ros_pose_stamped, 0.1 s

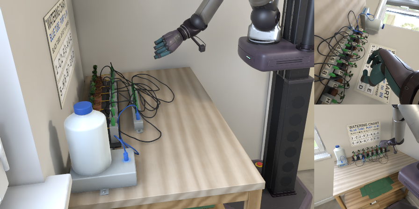R 545 37 1066, 81 -30 -50, 34 94 0, 12, tips 18 28 107, 17 66 108, 6 44 74, -10 40 66, -21 39 60. Base. Camera 682 1354 1493, -9 -89 -44, -99 13 -5
pose: {position: {x: 0.5452, y: 0.0372, z: 1.0662}, orientation: {x: 0.150, y: 0.853, z: -0.088, w: 0.493}}
gripper: {position: 0.0116}
thumb: {thumb_x: 0.0179, thumb_y: 0.0282, thumb_z: 0.1067}
index: {index_x: 0.0173, index_y: 0.0660, index_z: 0.1079}
middle: {middle_x: 0.0062, middle_y: 0.0436, middle_z: 0.0739}
ring: {ring_x: -0.0099, ring_y: 0.0400, ring_z: 0.0657}
little: {little_x: -0.0214, little_y: 0.0388, little_z: 0.0596}
base: {forward: 0.0000, left: 0.0000, turn_left: 0.000}

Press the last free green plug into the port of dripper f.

finished: true
